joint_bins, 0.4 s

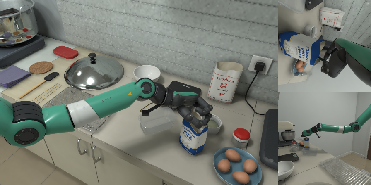R joints 35 35 60 -47 -37 -27, 685 -588 170, -19 -90 -39, 98 -19 -4, 0, tips 24 43 133, 28 67 135, 9 55 88. Camera 79 -635 754, 68 37 -63, 48 -88 1

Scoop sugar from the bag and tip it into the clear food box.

132 132 124 155 123 116 1 128 128 128 128 128 128 128 128 128
